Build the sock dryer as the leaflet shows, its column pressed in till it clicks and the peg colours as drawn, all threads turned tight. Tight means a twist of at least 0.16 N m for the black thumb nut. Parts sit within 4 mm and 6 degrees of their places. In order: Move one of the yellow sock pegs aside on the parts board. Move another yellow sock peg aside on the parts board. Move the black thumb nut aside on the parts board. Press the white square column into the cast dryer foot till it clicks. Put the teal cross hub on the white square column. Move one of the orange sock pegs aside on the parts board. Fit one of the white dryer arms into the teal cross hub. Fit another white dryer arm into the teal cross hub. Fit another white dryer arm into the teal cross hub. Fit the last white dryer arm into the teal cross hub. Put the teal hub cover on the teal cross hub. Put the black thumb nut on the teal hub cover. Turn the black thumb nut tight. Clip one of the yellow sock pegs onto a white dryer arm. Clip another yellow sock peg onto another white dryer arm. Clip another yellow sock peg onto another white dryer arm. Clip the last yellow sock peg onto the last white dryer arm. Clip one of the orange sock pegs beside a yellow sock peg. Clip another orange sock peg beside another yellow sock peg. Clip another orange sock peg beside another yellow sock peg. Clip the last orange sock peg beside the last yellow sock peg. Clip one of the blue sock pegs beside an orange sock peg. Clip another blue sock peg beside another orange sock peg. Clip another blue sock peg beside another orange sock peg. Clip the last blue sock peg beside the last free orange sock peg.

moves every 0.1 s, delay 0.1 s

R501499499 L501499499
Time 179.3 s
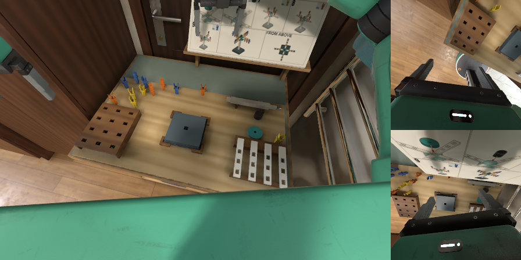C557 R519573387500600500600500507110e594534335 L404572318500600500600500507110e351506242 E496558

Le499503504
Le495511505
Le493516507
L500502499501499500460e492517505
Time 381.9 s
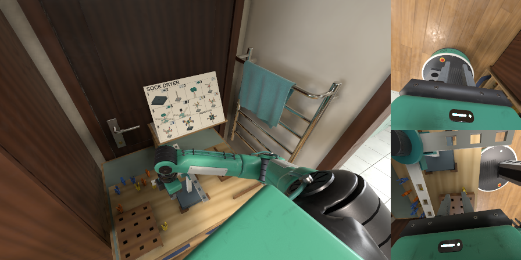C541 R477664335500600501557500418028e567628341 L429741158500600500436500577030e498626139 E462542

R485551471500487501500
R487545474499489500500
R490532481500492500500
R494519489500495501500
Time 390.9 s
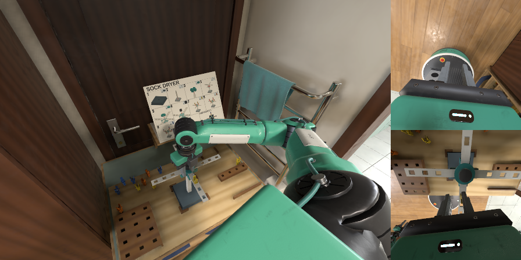C541 R492645352500600500574500567029e585598356 L429741158500600500436500577030e497626139 E462542

R446500522501459500500
R448507520501458501500
R457520516501459501500
R465534513501458501500
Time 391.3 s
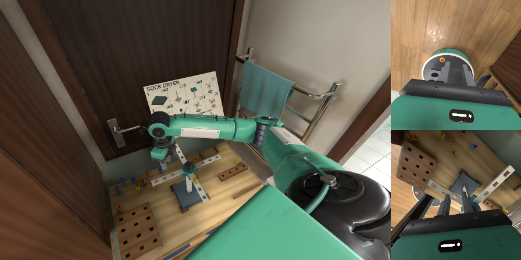C541 R470647362500600500523500597029e563600361 L429741158500600500436500577030e498626139 E462542

R473546511501459501500
R477554509501459501500e476509497
R479557508501459501500
R479556508501459501500
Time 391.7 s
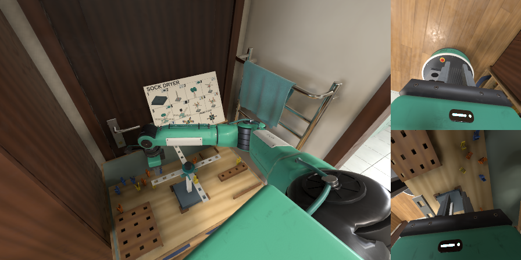C541 R458668366501600500462501592029e550604361 L429741158500600500436500577030e498626139 E462542

R481553507501462501500
R483547506501466501500
R488534505501475501500
R494521503501485501500
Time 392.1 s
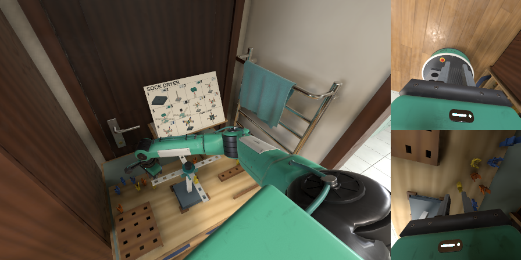C541 R449689370501600499420501560029e538609357 L430741158500600500436500577030e498626139 E462542

R498510501500493501500
hold
hold
hold
hold
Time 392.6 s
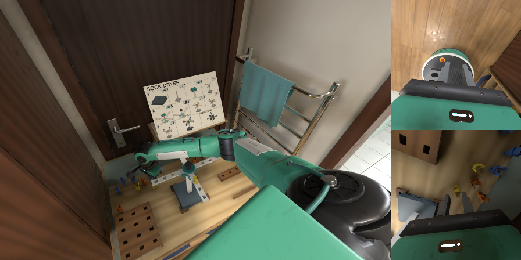C541 R448693371500600499415500552029e535611356 L430741158500600500436500577030e498626139 E462542

hold
R501499499
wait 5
R501501500
R500503501501501500500
R499505501
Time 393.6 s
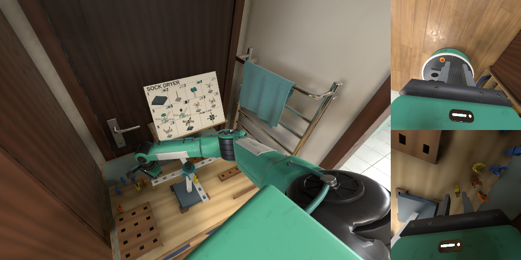C541 R449693371500600500415500552029e535611356 L429741158500600500436500577030e498626139 E462542

R498508500
R499514500
R500516500
R501510500
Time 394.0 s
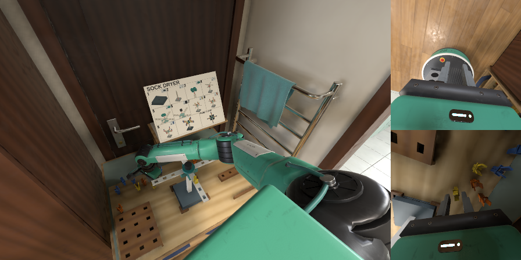C541 R448697371500600500415500553029e533613354 L429741158500600500436500577030e498626139 E462542

hold
hold
R501499499501500500479
R501500499
